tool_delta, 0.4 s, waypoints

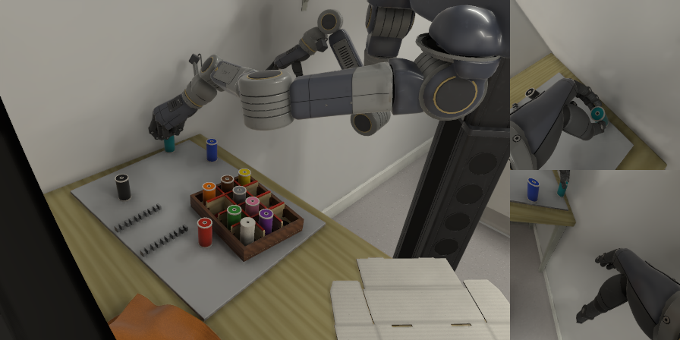R 116 516 1184, 0 100 0, -100 0 5, 96, tips 15 -12 123, 21 106 124, 4 106 125, -13 107 122, -28 104 102. L -207 561 966, -13 94 32, 93 0 38, 26, tips 15 -24 124, 24 -65 126, 7 -65 126, -10 -40 66, -22 -39 60. Base. Camera 627, 3 57 82, 100 -5 0

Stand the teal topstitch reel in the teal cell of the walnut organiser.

R500500500500500500500 L503501491500500500482t501481495i499508497m499508496r500500497l501499498 B500500500
